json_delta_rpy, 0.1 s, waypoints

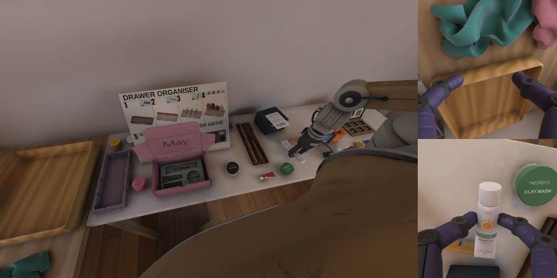R 179 -544 60, 5 -6 -100, 23 97 -5, 21, tips 0 -19 145, 0 19 145. L 326 440 162, 36 19 -91, 31 90 31, 59, tips 0 38 146, 0 -37 147. Base. Head -32 52. Camera 80 -41 611, 52 -33 -79, -53 -85 0

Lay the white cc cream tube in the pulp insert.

{"right": {"position": {"x": 3.1, "y": 11.3, "z": 18.9}, "rotation": {"roll": 3.3, "pitch": 0.5, "yaw": 7.9}, "grip": 0.05, "thumb": {"thumb_x": 0.0, "thumb_y": 10.2, "thumb_z": -4.2}, "index": {"index_x": 0.0, "index_y": -15.2, "index_z": -5.5}}, "left": {"position": {"x": 0.6, "y": 0.7, "z": -0.6}, "rotation": {"roll": -0.1, "pitch": 0.1, "yaw": 0.2}, "thumb": {"thumb_x": 0.0, "thumb_y": 0.4, "thumb_z": 0.5}, "index": {"index_x": 0.0, "index_y": -0.3, "index_z": 0.0}}, "base": {"forward": 0.4, "left": 0.1, "turn_left": 0.0}}
